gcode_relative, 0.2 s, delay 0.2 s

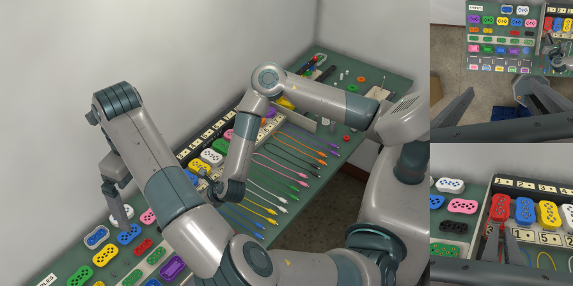R 674 27 44, 70 -15 -70, -21 -98 0, 11. L 523 380 522, 0 0 -100, 0 -100 0, 128. Base. Camera 68 801 1264, 38 -60 -70, -88 -48 -7

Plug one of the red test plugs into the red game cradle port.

T1 G91 G1 X0.0 Y0.0 Z0.0 A0.0 B0.0 C0.0 S24.5
